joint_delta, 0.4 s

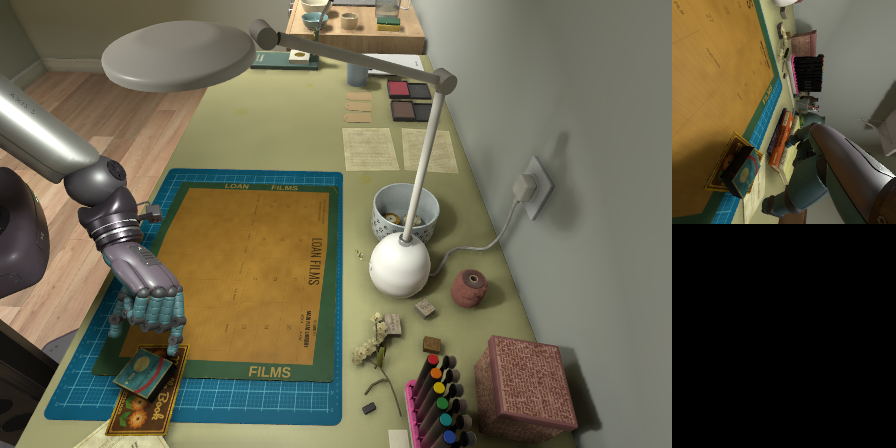R joints 51 23 19 135 -104 56 92, 251 -320 847, -55 -47 -69, 64 -77 1, 55, tips 15 -1 125, 15 94 126, 6 44 74, -10 40 66, -21 39 60. Torso joints 585. Camera 334 -672 1350, 40 56 -73, 82 -57 2

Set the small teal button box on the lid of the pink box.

R463620467484470627605501t499500500i500500500m500500500l500500500
